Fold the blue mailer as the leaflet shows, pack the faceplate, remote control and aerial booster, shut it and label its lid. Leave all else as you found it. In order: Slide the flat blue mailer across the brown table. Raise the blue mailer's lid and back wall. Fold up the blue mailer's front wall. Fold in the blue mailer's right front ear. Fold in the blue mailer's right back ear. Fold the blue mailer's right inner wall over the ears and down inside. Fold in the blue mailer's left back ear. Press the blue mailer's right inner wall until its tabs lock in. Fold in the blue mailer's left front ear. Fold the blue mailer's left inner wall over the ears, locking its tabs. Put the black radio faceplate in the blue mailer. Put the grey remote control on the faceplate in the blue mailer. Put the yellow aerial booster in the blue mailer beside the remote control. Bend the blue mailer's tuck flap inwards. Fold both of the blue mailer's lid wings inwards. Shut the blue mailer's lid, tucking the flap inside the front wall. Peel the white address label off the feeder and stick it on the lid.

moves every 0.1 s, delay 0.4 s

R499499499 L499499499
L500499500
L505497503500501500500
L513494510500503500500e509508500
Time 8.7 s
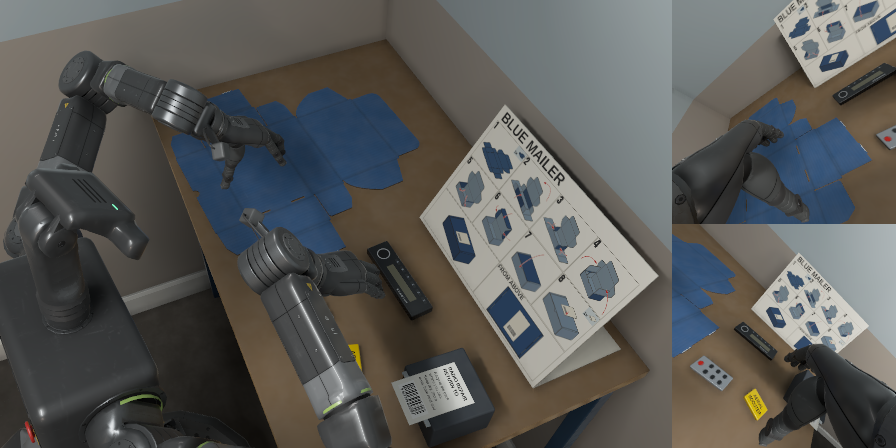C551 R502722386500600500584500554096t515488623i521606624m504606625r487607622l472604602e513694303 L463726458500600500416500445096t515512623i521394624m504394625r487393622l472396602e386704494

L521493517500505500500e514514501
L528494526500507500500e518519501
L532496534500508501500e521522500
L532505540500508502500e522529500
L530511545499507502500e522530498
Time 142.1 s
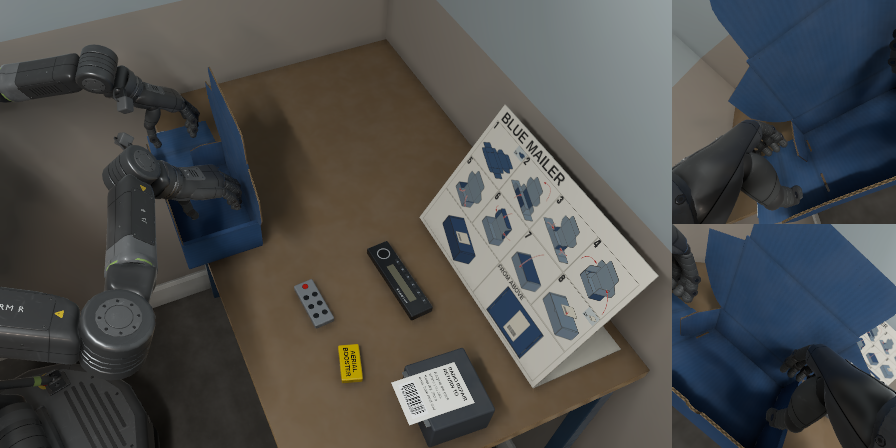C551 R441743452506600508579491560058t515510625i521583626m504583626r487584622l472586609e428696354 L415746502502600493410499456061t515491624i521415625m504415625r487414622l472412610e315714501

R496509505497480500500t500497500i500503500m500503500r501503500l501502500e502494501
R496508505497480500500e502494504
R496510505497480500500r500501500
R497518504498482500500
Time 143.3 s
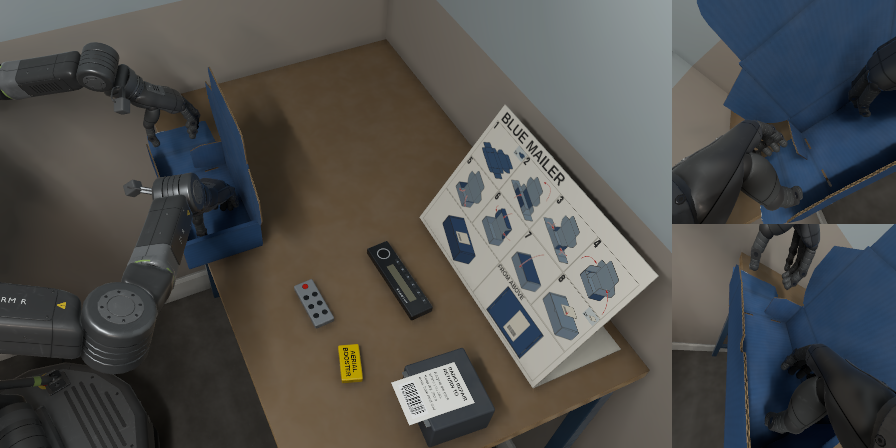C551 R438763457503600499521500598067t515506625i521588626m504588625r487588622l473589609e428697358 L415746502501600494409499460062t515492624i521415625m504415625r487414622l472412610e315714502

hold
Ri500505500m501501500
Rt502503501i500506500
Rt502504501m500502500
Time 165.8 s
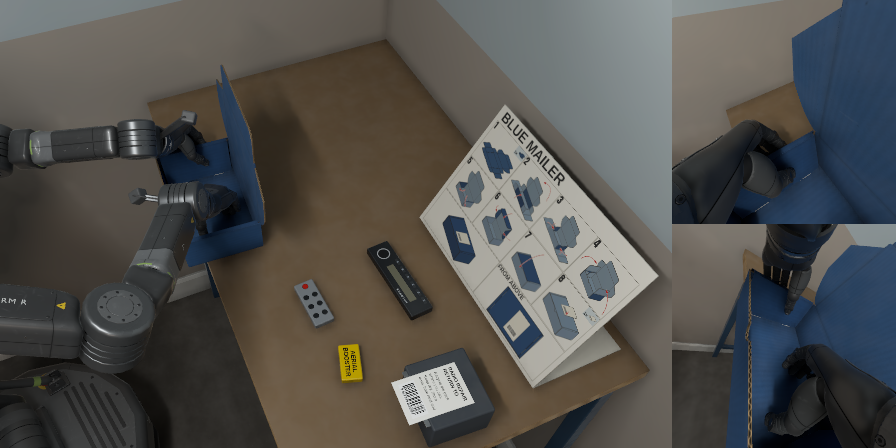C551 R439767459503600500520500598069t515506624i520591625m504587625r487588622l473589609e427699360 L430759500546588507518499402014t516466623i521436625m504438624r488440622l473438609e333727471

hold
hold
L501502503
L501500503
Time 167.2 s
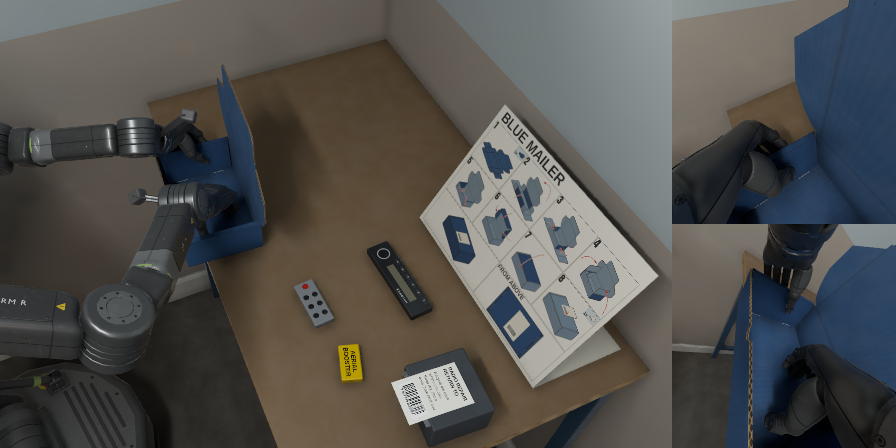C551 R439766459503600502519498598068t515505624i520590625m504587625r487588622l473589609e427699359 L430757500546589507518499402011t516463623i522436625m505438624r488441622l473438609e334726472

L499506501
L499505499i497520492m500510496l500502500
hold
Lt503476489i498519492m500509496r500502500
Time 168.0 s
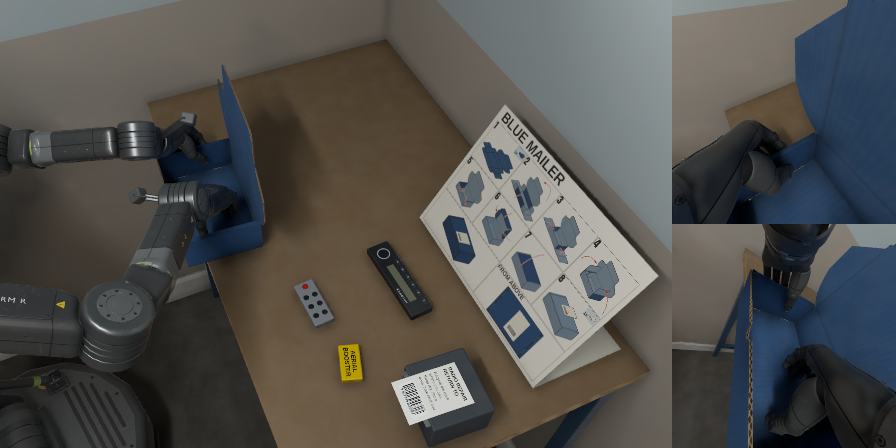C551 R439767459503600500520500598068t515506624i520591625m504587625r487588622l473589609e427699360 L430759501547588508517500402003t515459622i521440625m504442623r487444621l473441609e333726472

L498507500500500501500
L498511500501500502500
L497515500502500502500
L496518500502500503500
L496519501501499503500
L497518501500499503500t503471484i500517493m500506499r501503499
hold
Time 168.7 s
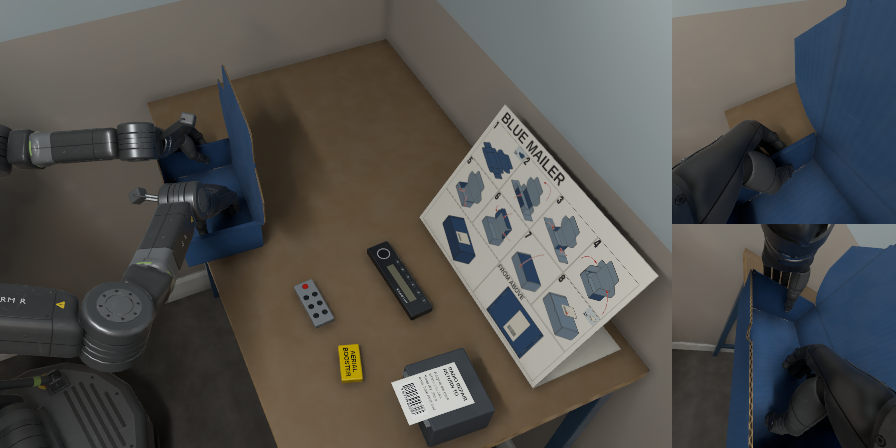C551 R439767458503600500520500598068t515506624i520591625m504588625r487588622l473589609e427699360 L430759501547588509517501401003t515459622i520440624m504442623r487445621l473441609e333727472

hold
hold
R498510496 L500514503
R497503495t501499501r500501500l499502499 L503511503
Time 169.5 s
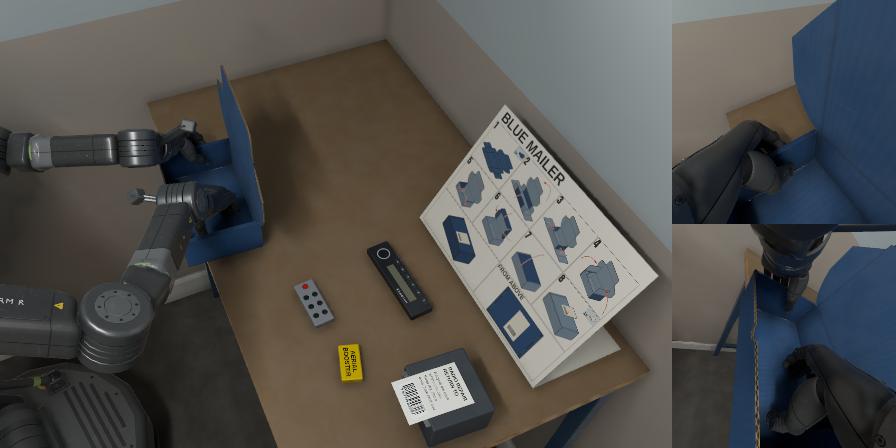C551 R438767457503600499519500598066t513509624i521592625m504588625r487588622l473589609e427699359 L430760501546588513517505402003t518459622i521440624m503442624r488445621l473441609e334727471

R501455483500506500500e506480480 L521506490499498501500e527476489
R508465474500511501500m500501500e504484474 L522506488499497501500t502473485e529473484
R516478464500516501500t500499500e501489467 L517506490t502474487i499517494e523478486
R521486458500519501500i500501500r500501500l500503499e498492463 L509506494t501478489i499516495m501505498e513486491
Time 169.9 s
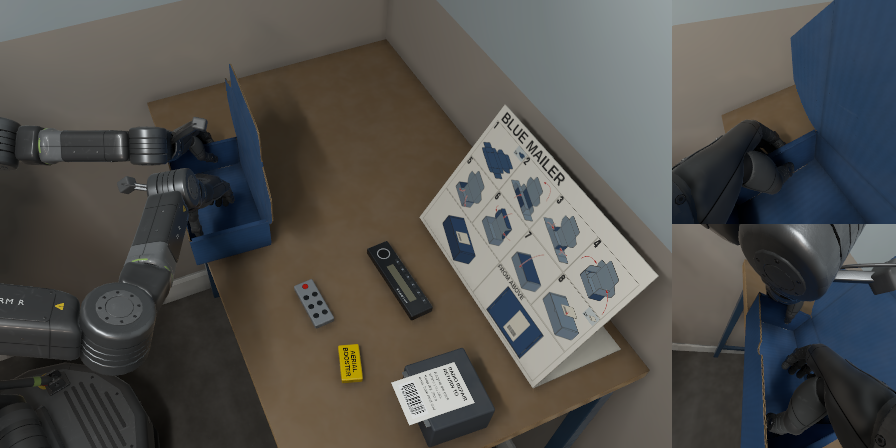C551 R437755456503600499520500598070t515505624i521589625m504589625r487589622l473589609e429694356 L435760501545588513518505402003t518458622i521439624m503442624r488444621l473441609e337723472

R522489456500520501500e496493461 L502506498t500485494i500512497m501503499r500502499
R522489456501521501500t500499500e494492462 Lt500491497i500508498m501502499
R521490456500520501500 Lt500497499i500503499m500501500r500501500
R522490456500520501500m500501500 L498504499t500499500i499500500m499500500r500499500
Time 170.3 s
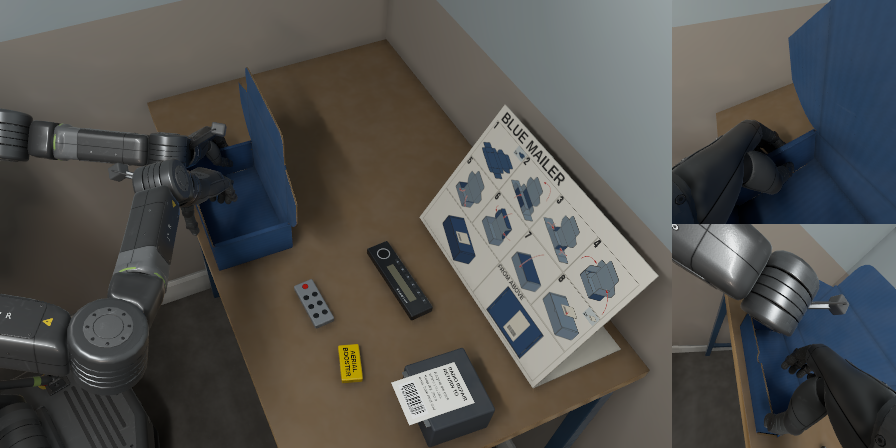C551 R441742444503600499537500593070t515504624i521589625m504590625r487590622l472590609e431687346 L443760498544588514521505402003t518458622i520439625m503441624r488444621l473441609e347713468

R521490457500520501500 L495495499498500500500t500500499i500499499m499499500l500499500e496500511
R519491461500518501500 L491485499497501499500e491499523
R513492473500512500500 L487475500t500500499i500500499r500499500l500498500e488496530
R505495486500506500500 L486471499498502499500t500502500i500497500m500497500r500496500l500496500e489494528
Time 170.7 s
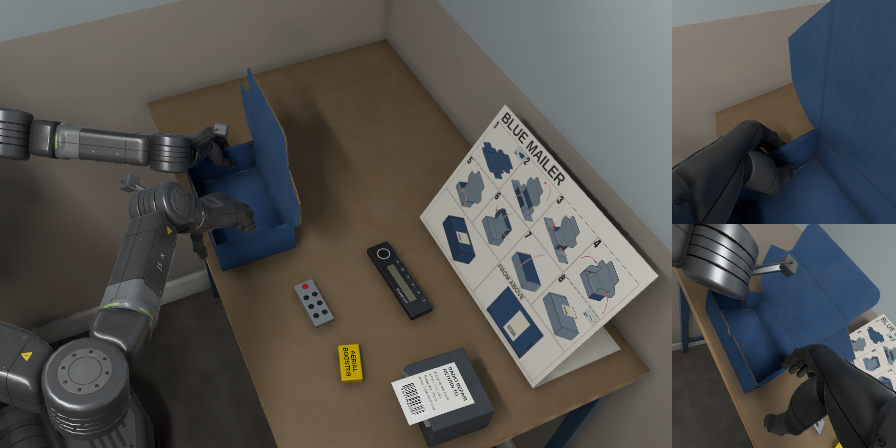C551 R452738424501600500564500576072t515503624i521590625m504590625r487591622l472593608e428684327 L444760498544588514521505402005t518460622i520438625m504441624r487444621l473441609e349711467

R500498495 L486470500498502500500t498513501i500489500m500490500r500487500l500491500
R499498499500501500500 L486471503t497511502i500494501m501494501r500492500
L487475512500500502500t498514502i500492501m501492501r500490500l500490500
L487480523502498503500t499506501i500497501m501497501r500496500l500494500
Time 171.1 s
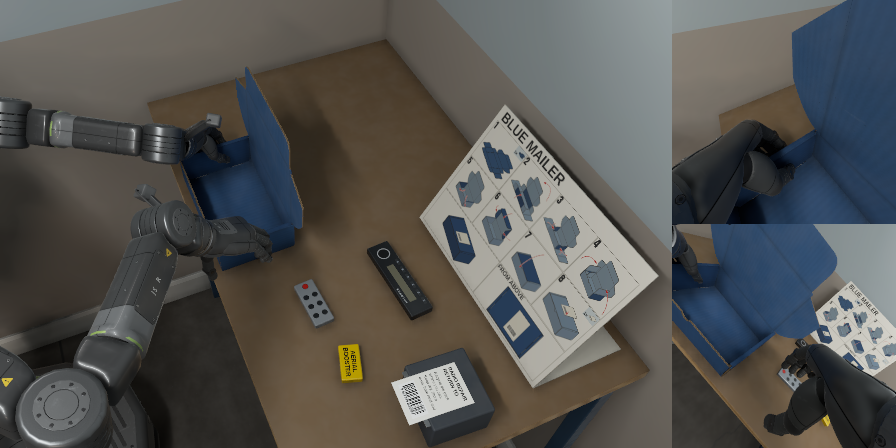C551 R458735413500600501577500564072t515503624i521590625m504591625r487591622l472593608e425681319 L441754497546588512520503402008t518461622i520437624m503440624r487443621l473440609e345711475

L488485536504496505500t499509500i500493500m500492500r500491500l500491500
L487489547506494507500t500502500i501499500m500498500r500497500l500497500
L487492553507494509500t500507500i501495500m500494500r500494500l500494500
L487493553508493509500t500503500i500498500m500498500r500498500l500498500e505481507
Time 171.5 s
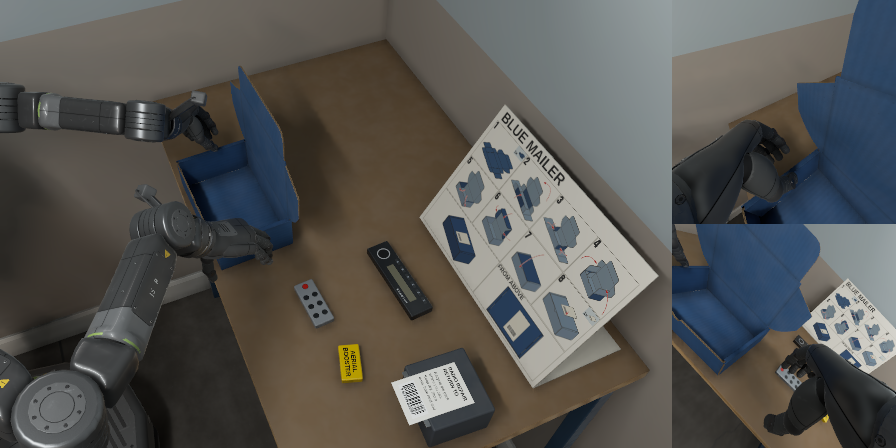C551 R458735412500600501578500563072t515503624i521590625m504591625r487591622l472593608e425681318 L436743500544589510519502402031t516475624i520427626m504430625r487431621l473429609e341709483

L489494544507494507500t500507500i500495500m500494500r500494500l500494500
L492495532505496505500i500498500
L494497516503498503500
L497497505
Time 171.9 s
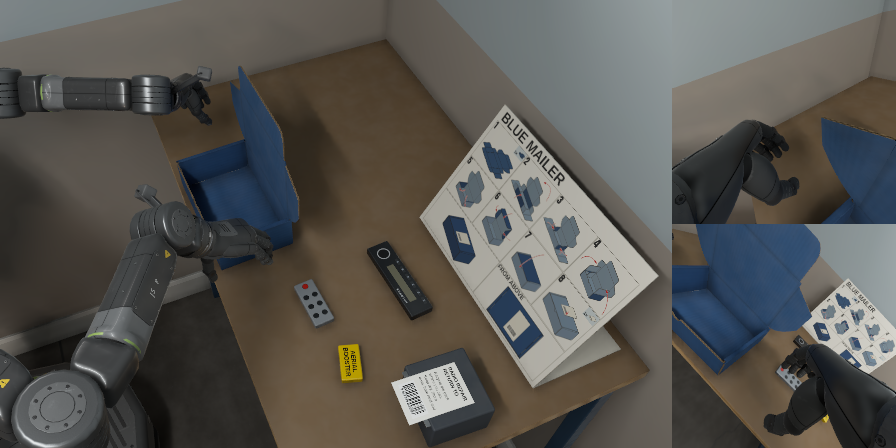C551 R458735412500600500578500563072t515503624i521590625m504591625r487591622l472593608e425681318 L430740519534592521525512404043t515481624i521422626m504425625r487424621l472422609e341704487

L498499500
hold
hold
hold
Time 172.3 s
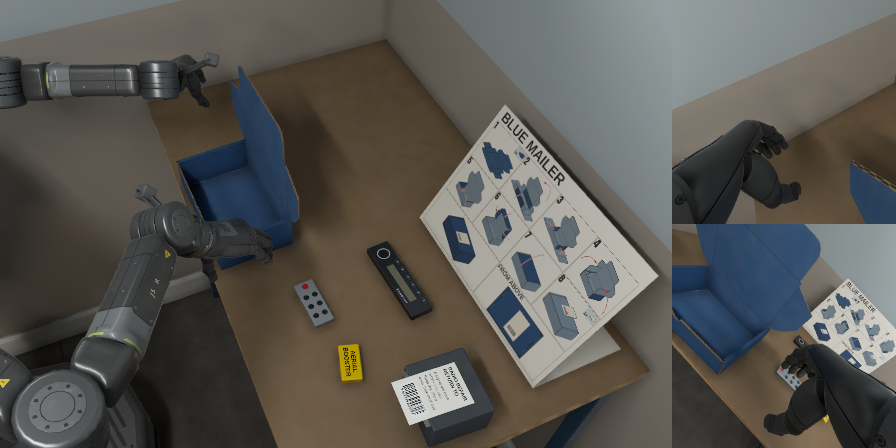C551 R458735412500600500578500563072t515503624i521590625m504591625r487591622l472593608e425681318 L427738531526592528529520407052t515487624i521420626m504420625r487420621l472418609e343699489

hold
R498499501 L497499500
L496498499
R498499501 L496498500
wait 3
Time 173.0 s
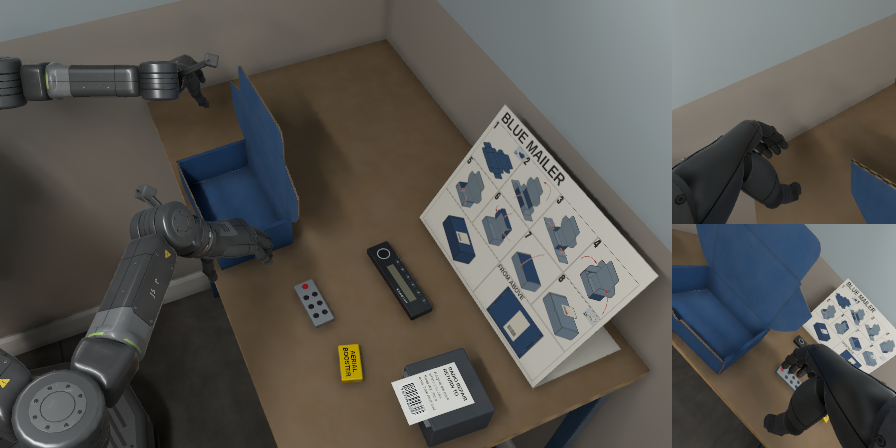C551 R458735412500600501578500563072t515503624i521590625m504591625r487591622l472593608e425681318 L427738531526592528529520407052t515487624i521420626m504420625r487420621l472418609e342700489

L498499500
L497499500 B501499500
L495499500 B502499500
L494499501 B503498500
L492499501 B505497499
L490499501 B506495499
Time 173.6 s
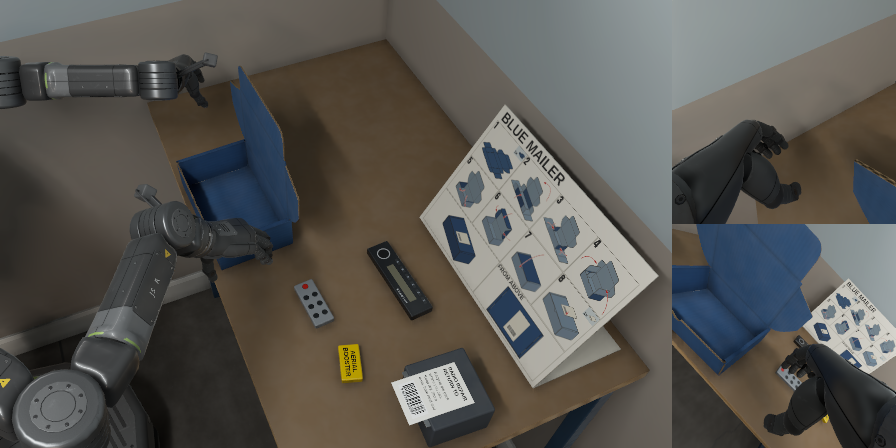C551 R458735412500600500578500563072t515503624i521590625m504591625r487591622l472593608e425681318 L427738531526592528529520407052t515487624i521420626m504420625r487420621l472418609e342700490

L489499500 B507495499
L488499501500499500500 B508494499
L486499501 B510493499
L484499502 B511493498
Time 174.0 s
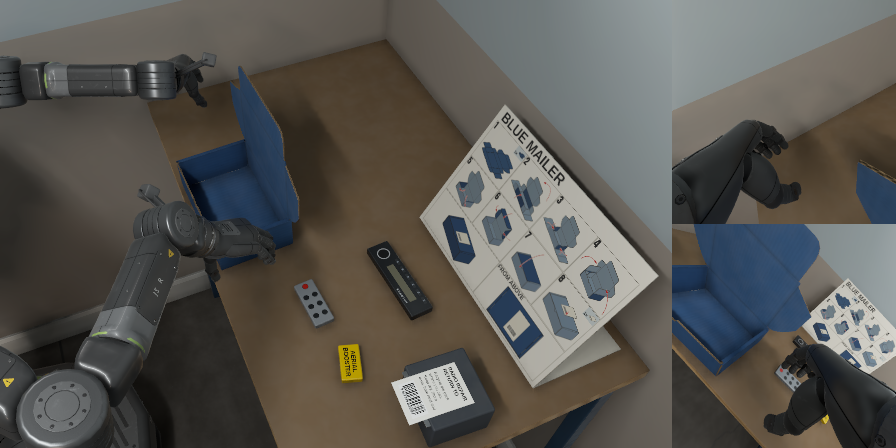C551 R460735412500600500578500563072t515503624i521590625m504591625r487591622l472593608e427681318 L426738531527592528529520407052t515487624i521420626m504420625r487420621l472418609e342701492

L483499502 B511492498
L482499501 B512492498
L480500501 B513491499
L481499501 B513491499
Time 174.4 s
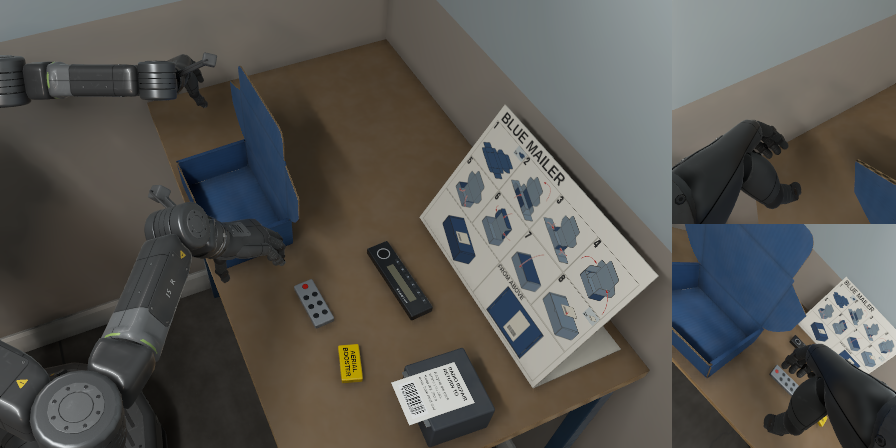C551 R465735412500600501578500562072t515503624i521590625m504591625r487591622l472593608e432681318 L426738531526592528530520407052t515487624i521420626m504420625r487420621l472418609e342703495

L480499502500499500500e484502511 B513490498
L480499501 B514490498
L479499501 B514490498
L479500502 B515490498
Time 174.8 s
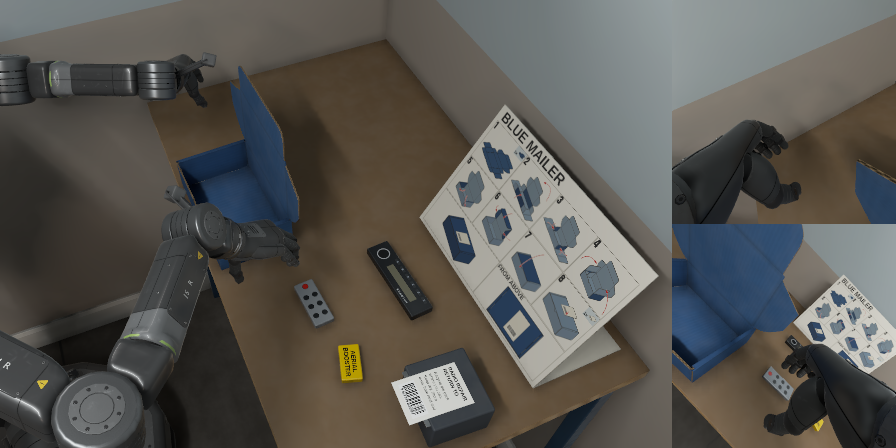C551 R471735411500600500579500562072t515503624i521590625m504591625r487591622l472593608e437681318 L426738531526592528529520407052t515487624i521420626m504420625r487420621l472418609e342706499

L479499502 B515490498
L479499502 B514490498
L480499501500499500500 B514490499
R498498500 L479499501 B514490498
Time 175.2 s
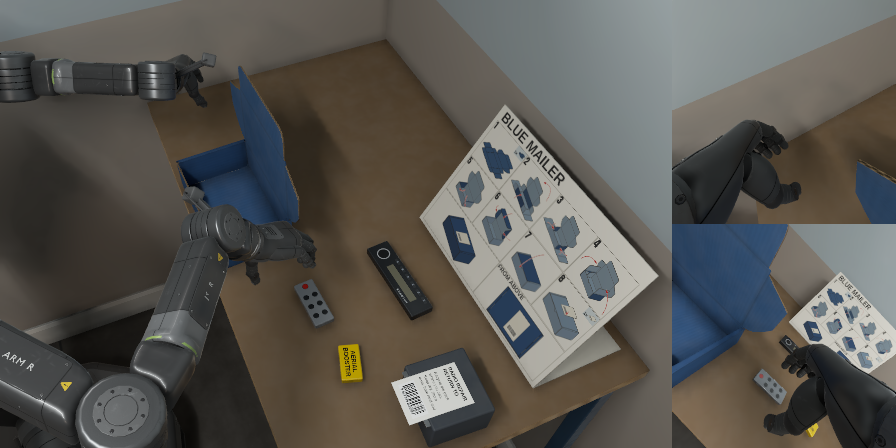C551 R479735411500600501579500561072t515503624i521590625m504591625r487591622l472593608e444681317 L426738531526592528529520407052t515487624i521420626m504420625r487420621l472418609e343707503

L481498501 B513491498
L482500502 B512491498
L482499501 B512492499
L483499501 B512492499
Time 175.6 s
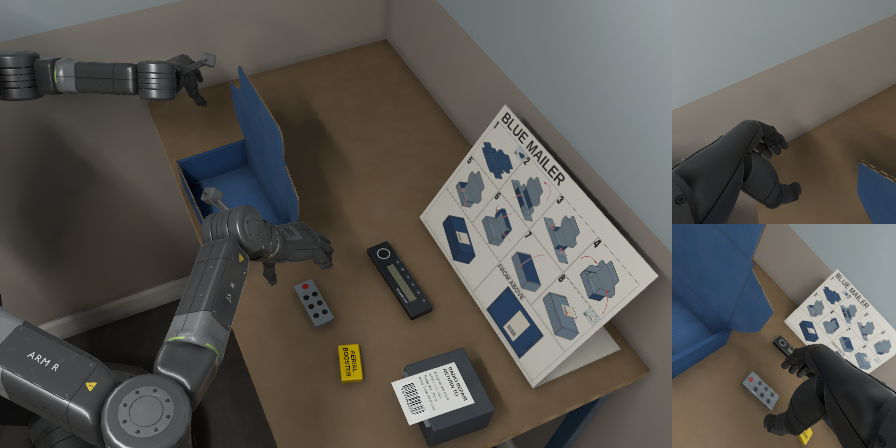C551 R486735410500600501579500561072t515503624i521590625m504591625r487591622l472593608e451681317 L426738531527592529530520407052t515487624i521420626m504420625r487420621l472418609e344709506

L484499501499499500500 B511493499
L486500501e489498505 B509493499
L487499501 B508494499
L489498501 B507495499
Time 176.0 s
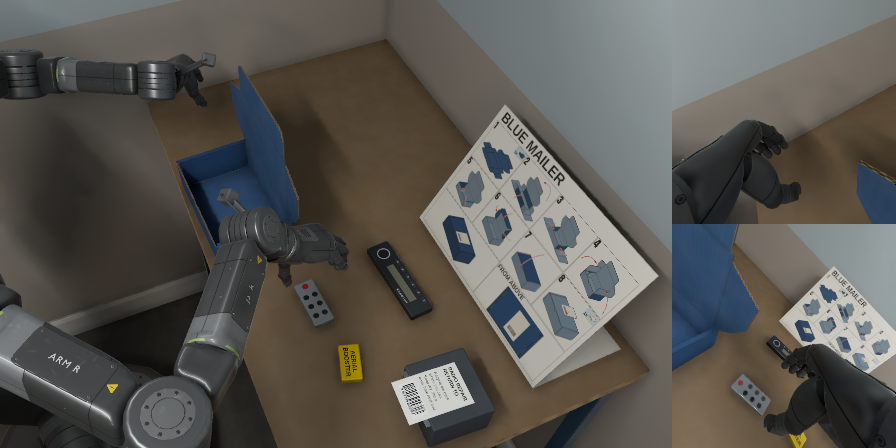C551 R491735410500600501579500561072t515503624i521590625m504591625r487591622l472593608e455681317 L426738531527592529529521407052t515487624i521420626m504420625r487420621l472418609e344710508

L490499501 B506496499
L492499500 B505497499
L494500500 B504497499
L496499500
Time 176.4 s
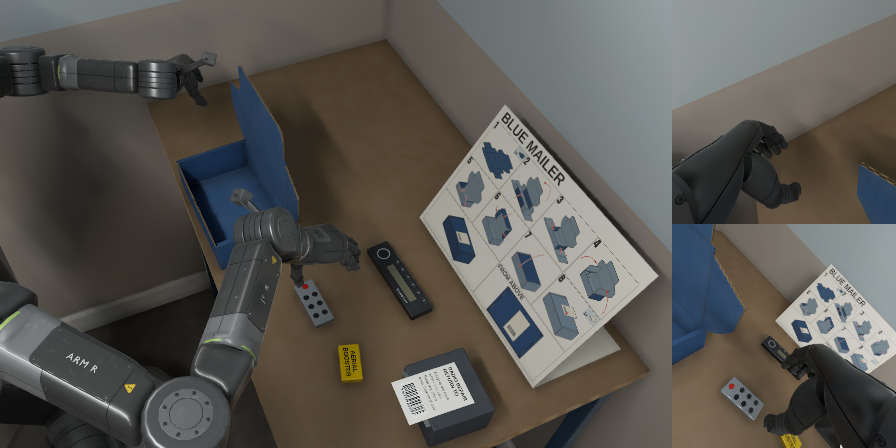C551 R496735409500600501580500561072t515503624i521590625m504591625r487591622l472593608e460681316 L426738531526592528530520407052t515487624i521420626m504420625r487420621l472418609e344709510

hold
L498498500
hold
hold
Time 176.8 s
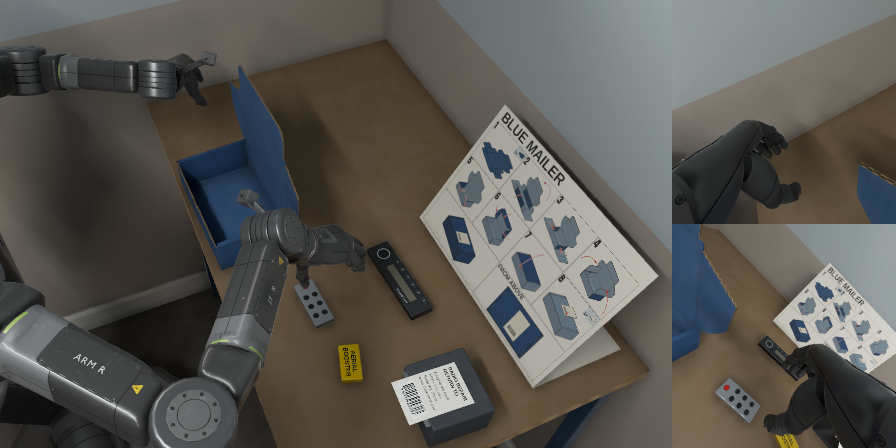C551 R498735409500600500580500560072t515503624i521590625m504591625r487591622l472593608e462681316 L426738531526592528530520407052t515487624i521420626m504420625r487420621l472418609e345709511

hold
hold
hold
hold
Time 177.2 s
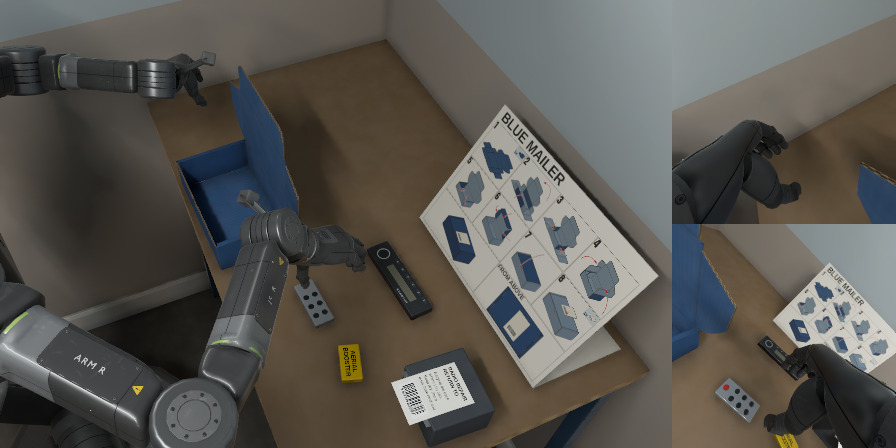C551 R498735409500600500580500560072t515503624i521590625m504591625r487591622l472593608e463681316 L426738531526592528530520407052t515487624i521420626m504420625r487420621l472418609e345709511

R507500504500501500500t500499500i500501500r500501500
R517502509500503500500i500502500m500501500r500502500l500501500
R531504517500505500500t500499500
R540506521500506500500t500498500m500502500l500502499
R545506524500506499500i500501500
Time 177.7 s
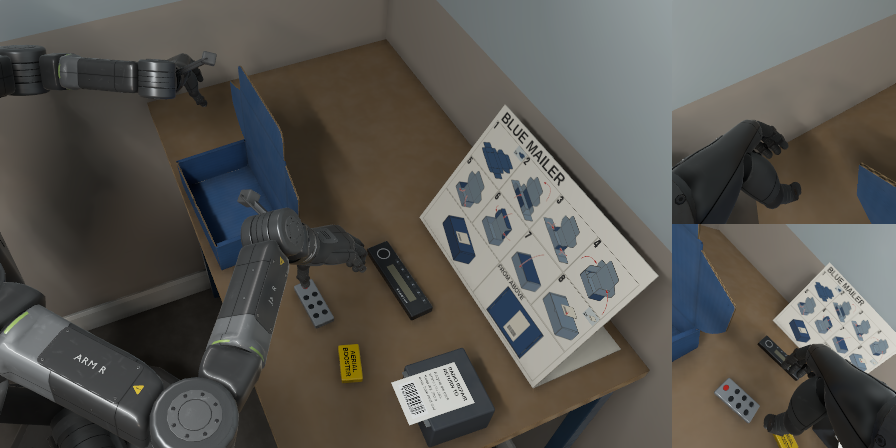C551 R498735409500600500580500560072t515503624i521590625m504591625r487591622l472593608e463681316 L426738531526592528530520407052t515487624i521420626m504420625r487420621l472418609e345709511

R546506524500507499500i500501500r500501500
R545507523500507499500e509503544
R543510522500507499500
R532520516
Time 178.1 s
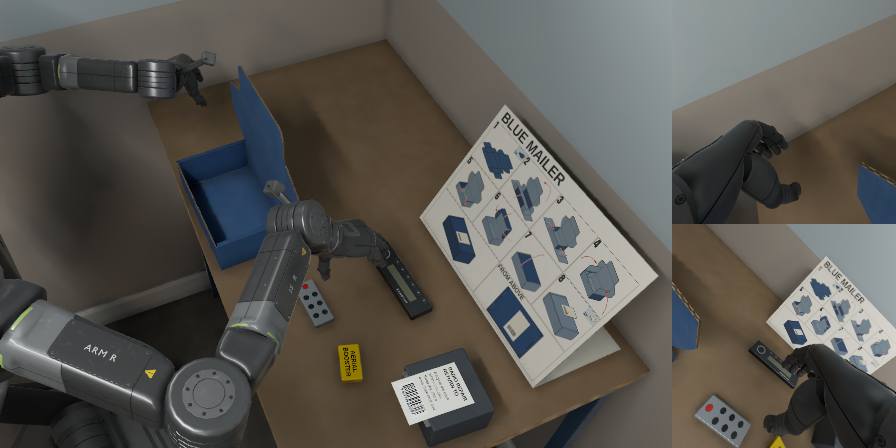C551 R512738416499600500584501555075t515502624i521592626m504592625r487592622l473592608e467685329 L426738531526592528530520407052t515487624i521420626m504420625r487420621l472418609e345709511

R519530510500503499500
R508532503
R502525501
R500514499
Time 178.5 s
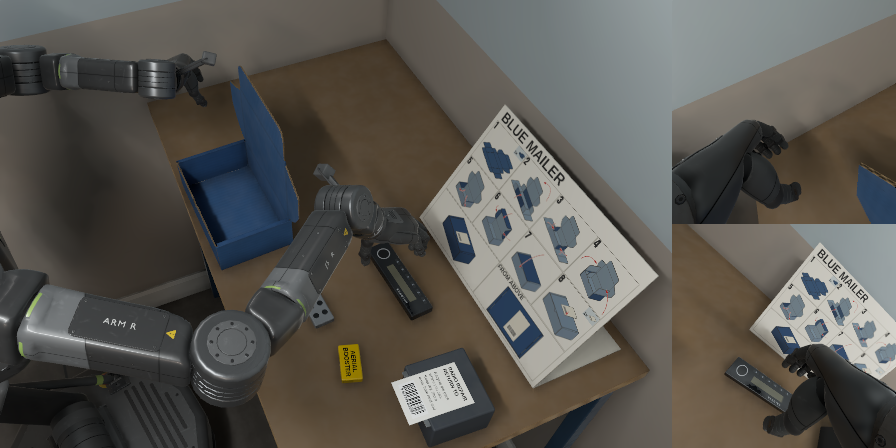C551 R530742426499600500588501547076t515501624i521593626m503593625r487593622l473592608e470687347 L426738531526592528530520407052t515487624i521420626m504420625r487420621l472418609e345709511

R499505500
hold
hold
hold
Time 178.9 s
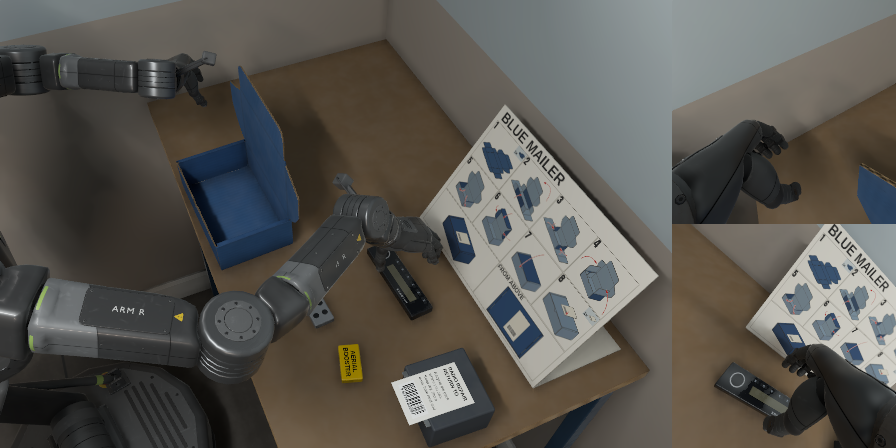C551 R534753427499600500589501545076t515501624i521593626m503593625r487593622l473592608e469691351 L426738531526592528530520407052t515487624i521420626m504420625r487420621l472418609e345709511

hold
hold
R499498498
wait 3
R498505500t500501500i500498500m501499500r500498500l499501500
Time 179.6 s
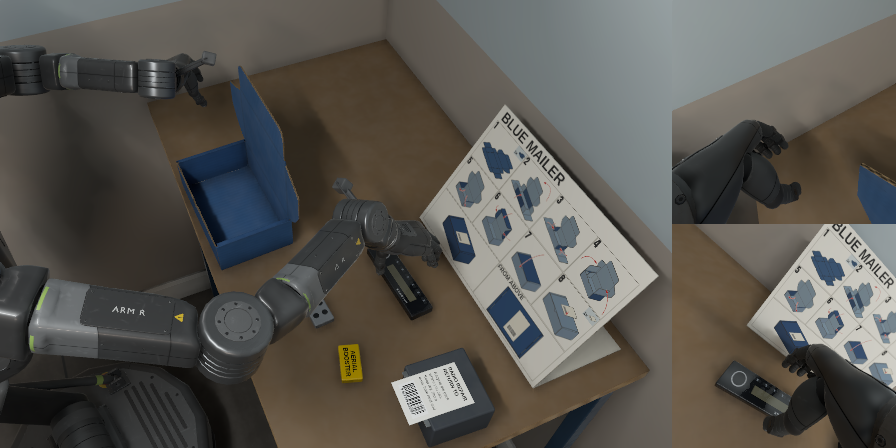C551 R534754428500600500589500545076t515501624i521593626m503593625r487593622l473592608e468692351 L426738531526592528530520407052t515487624i521420626m504420625r487420621l472418609e345709511

R498512499t500504500m501497500r500497500l500499501
R497519499i500499500m500499500r500496500
R497522498t500509500i500497500m500498500r500495500l500497501
R497521499t500504500i500496500m500495500
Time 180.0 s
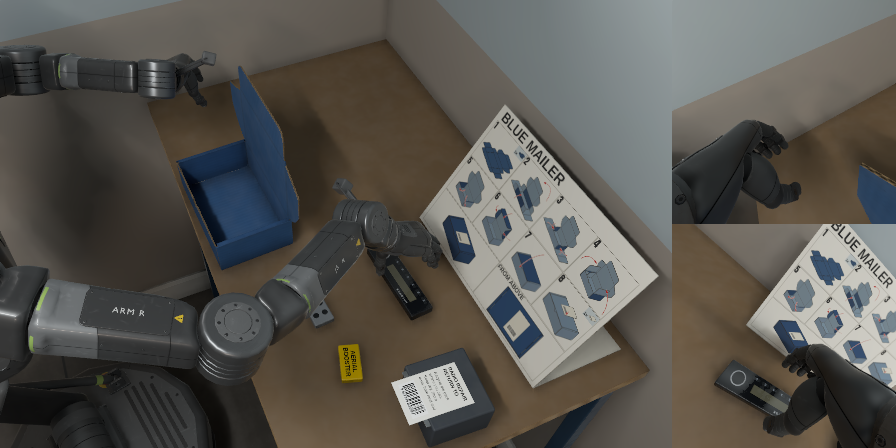C551 R534754427500600500589500545076t515501624i521593626m504593625r487593622l473592608e468692351 L426738531526592528530520407052t515487624i521420626m504420625r487420621l472418609e345709511

R498516499t500505500i500496500r500495500l500495500
R498509500i500495500m500495500l500496500
R499505500t500501500i500501500m499500500
Rt500505500i500498500m500499500
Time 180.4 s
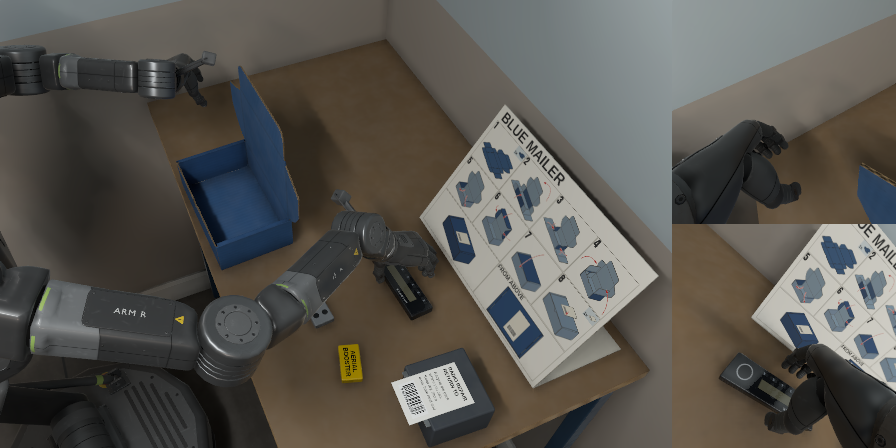C551 R533763427500600500589500545067t515508624i521590625m504590625r487588622l473590609e467695352 L426738531526592528530520407052t515487624i521420626m504420625r487420621l472418609e345709511

Rt500501500i500498500m500498500
Rt500504500m500498500
Rt500509500i500495500m500496500r500497500l500498500
Rt500501500m500496500
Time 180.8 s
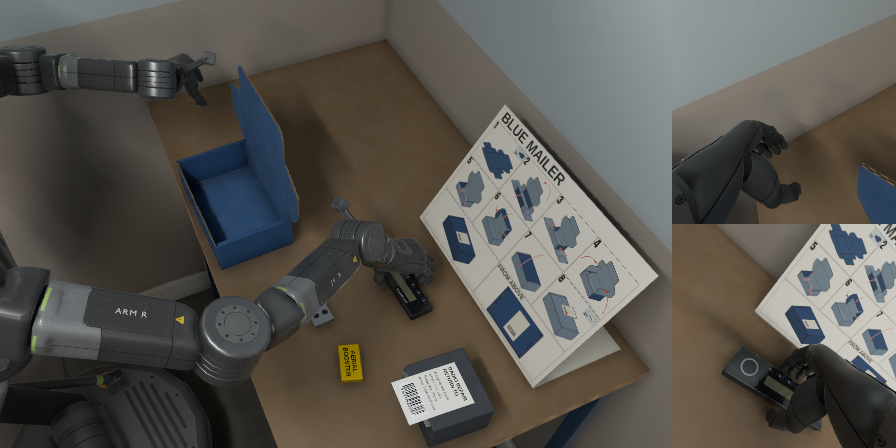C551 R533767427500600500589500545061t515510624i521586626m504586625r487584622l473585609e466698353 L426738531526592528530520407052t515487624i521420626m504420625r487420621l472418609e345709511

Rt500504500m500498500l500498500
Rt500496500m500499500
Rt500499500r500497500l500497500
Rt500504500i500497500m500498500
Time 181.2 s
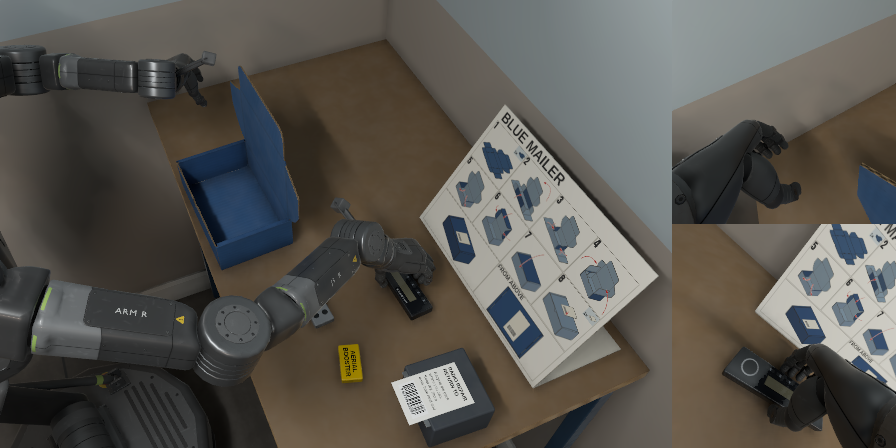C551 R533767427500600500589500545049t515517624i521581626m504582625r487582622l473584609e466698353 L426738531526592528530520407052t515487624i521420626m504420625r487420621l472418609e345709511

Rt500502500i500498500
Rt500503500i500495500m500495500r500496500l500497500
R499499499i500498500m500499500r500495500l500495500
Rt500509499i500496500m500499500l500496500
Rt501517497i500493499m500498499r500498500
Rt501518497i500492499m500497499
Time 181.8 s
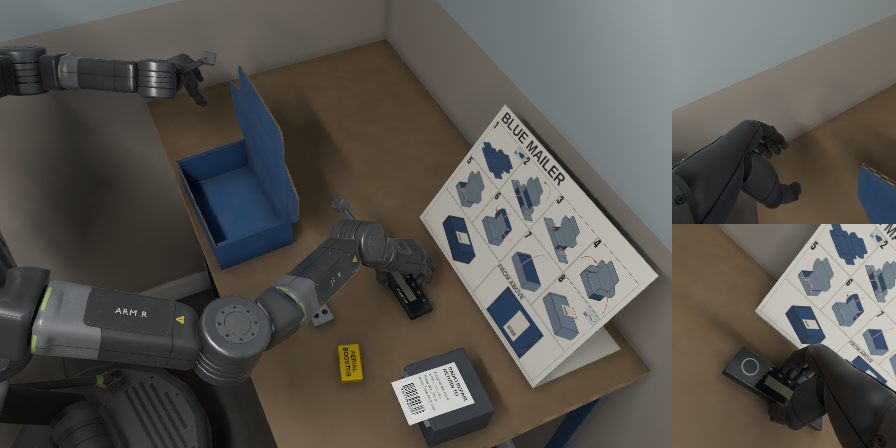C551 R533767427500600500589500545047t515517624i521579626m504579625r487579622l472580609e466698353 L426738531526592528530520407052t515487624i521420626m504420625r487420621l472418609e345709511

R499497500t501518496i500490498m500495499r501497499l500499500e501496502
R499495500l500498500
R499484500
R499468499t500517497r500498500
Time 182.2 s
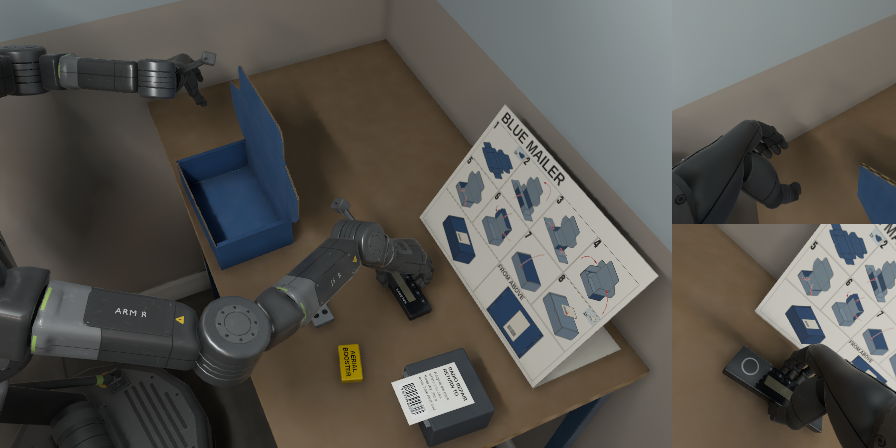C551 R533767427500600500589500545044t516518624i521577626m504578625r487577622l472576609e466698353 L426738531526592528530520407052t515487624i521420626m504420625r487420621l472418609e345709511

R500454500
R499450500
R498456500
R499466499
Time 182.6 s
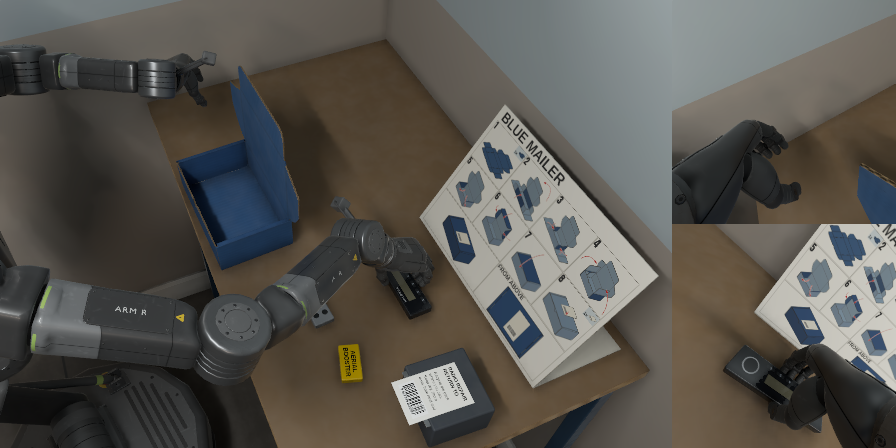C551 R533763427500600500589500545043t516519624i521577625m504577625r488577622l472574609e467695352 L426738531526592528530520407052t515487624i521420626m504420625r487420621l472418609e345709511

R499478500e503488499
R499490500
R499496500
hold
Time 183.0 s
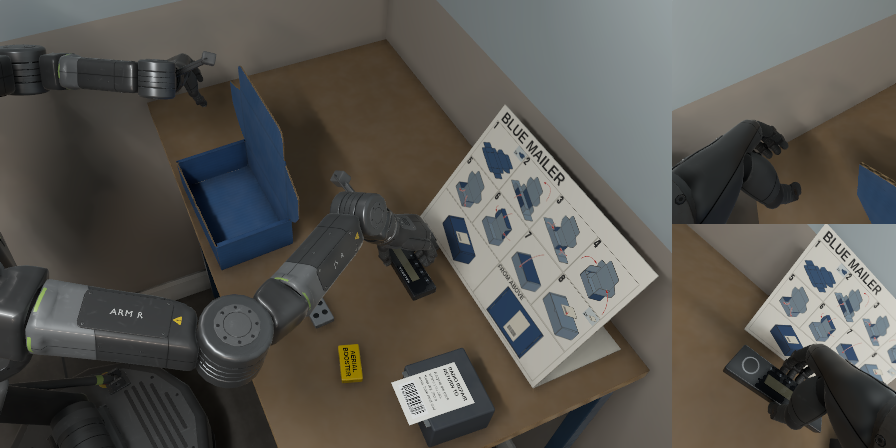C551 R533747427500600500589500545043t516519624i521577625m504577625r487577622l472574609e469689349 L426738531526592528530520407052t515487624i521420626m504420625r487420621l472418609e344709511

Rt499517496r500497499
R497498498
R489498494
R479497489
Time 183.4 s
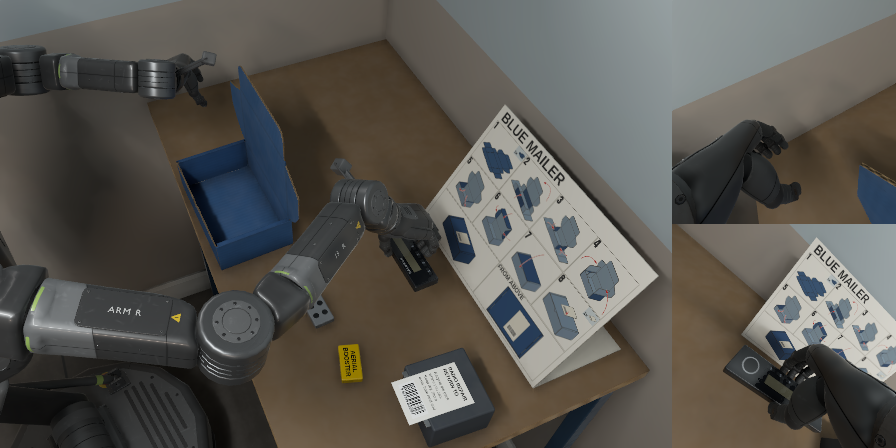C551 R533742427500600500589500545043t516519624i521577625m504577625r487577622l472574609e470686348 L426738531526592528530520407052t515487624i521420626m504420625r487420621l472418609e345709511

R465496483500498500500
R454495478
R449495475500497500500
R448495474500497500500e490494460
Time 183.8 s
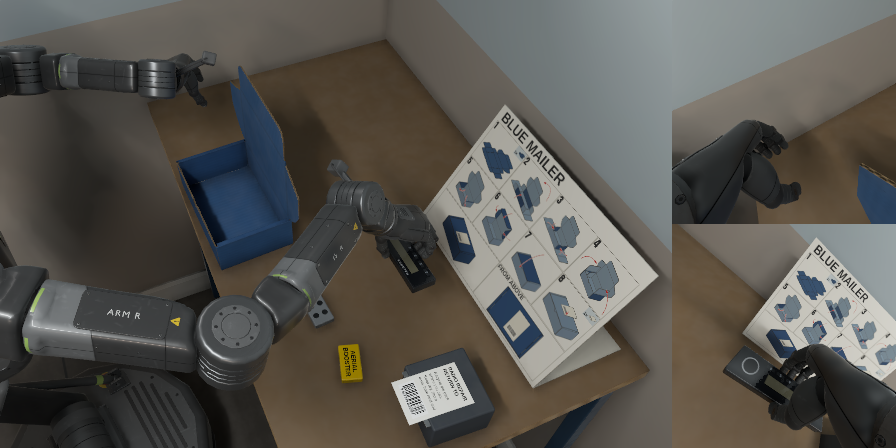C551 R531742425500600500589500545043t515519624i521577625m504577625r487577621l472574609e470686346 L426738531526592528530520407052t515487624i521420626m504420625r487420621l472418609e345709511

R448496474
R448496476499498501500
R448496482499497501500
R448496490
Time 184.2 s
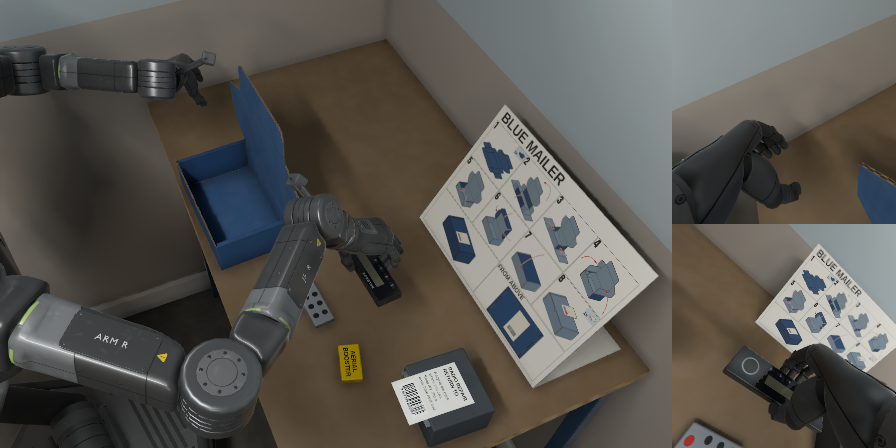C551 R510740415501600500587499548043t515519624i521577625m504577625r487577621l472574609e466685327 L426738531526592528530520407052t515487624i521420626m504420625r487420621l472418609e344709511

R448497501
R448498512500499501500
R452499523e509509524
R456499532500498500500e513510537
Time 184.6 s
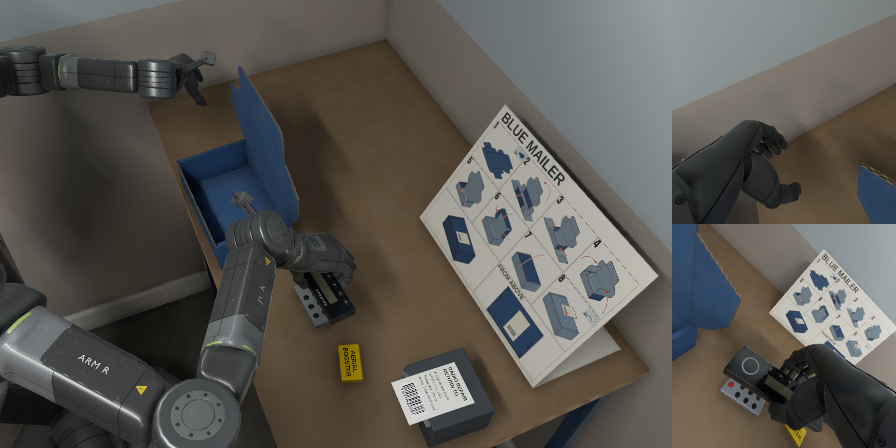C551 R492739407501600500586500551043t515519624i521577625m504577625r487577621l472574609e463684317 L426738531526592528530520407052t515487624i521420626m504420625r487420621l472418609e345709511

R464500539500498500500e513513547
R470501544500498500500e512512553
R476501550500497501500
R479500553500496500500
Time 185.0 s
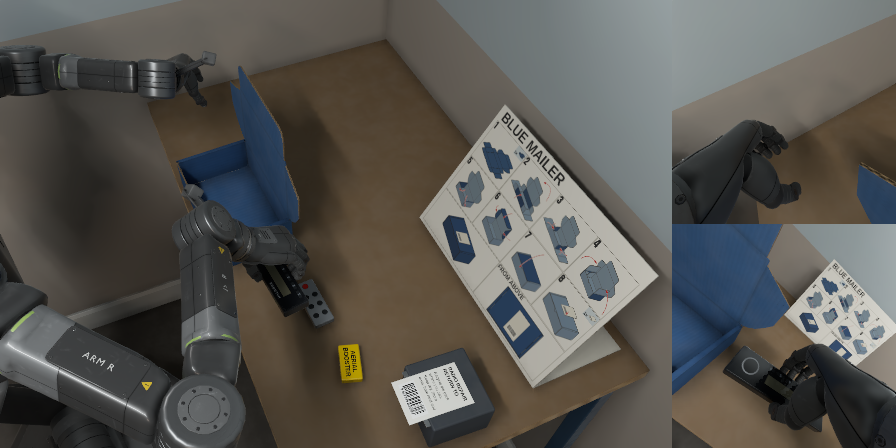C551 R470739415500600500585500552043t515519624i521577625m504577625r487577621l472574609e465687324 L426738531526592528530520407052t515487624i521420626m504420625r487420621l472418609e345709511

R481501552500497500500
R480501552500497500500
R480501553500497500500e494505556
R481502551500496500500e491502553
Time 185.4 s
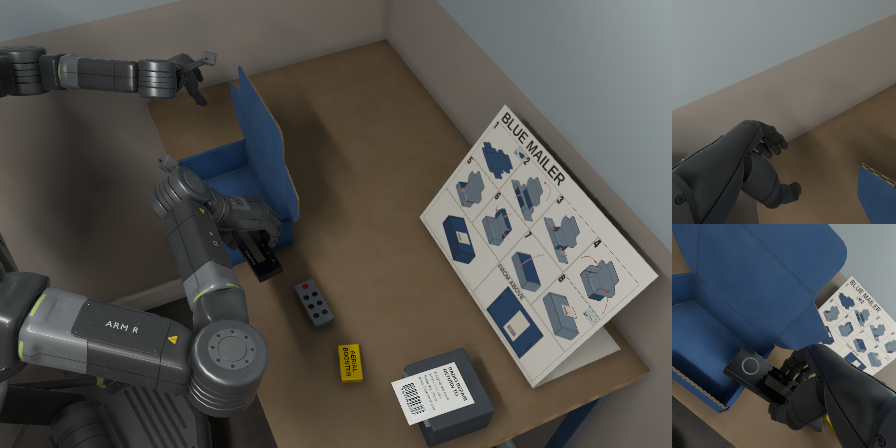C551 R461739432500600500584500555043t515519624i521577625m504577625r487577621l472574609e468691340 L426738531526592528530520407052t515487624i521420626m504420625r487420621l472418609e345709511

R484506546e489503545
R487513539501497500500
R492522527
R496531517
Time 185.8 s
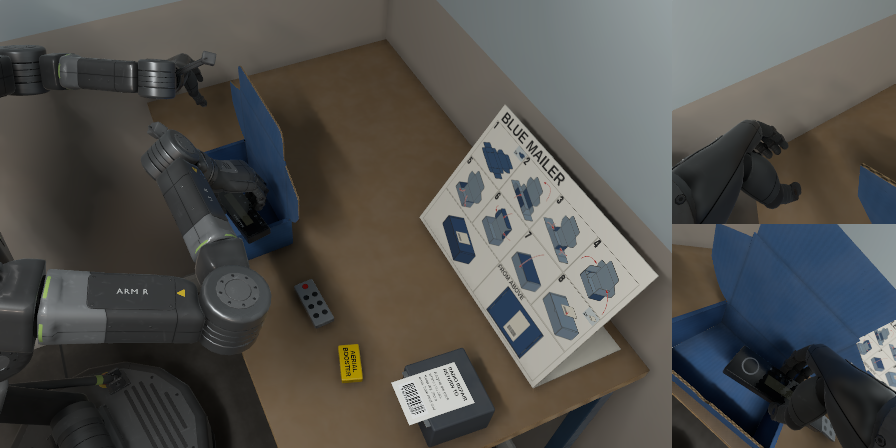C551 R453740453500600499581501559043t515519624i521577625m504577625r487577621l472574609e467695364 L426738531526592528530520407052t515487624i521420626m504420625r487420621l472418609e345709511

R500538507
R501541502e491518501
R502536499e493514499
R501525499t500513497i500493499m500497499r500498500e495510500
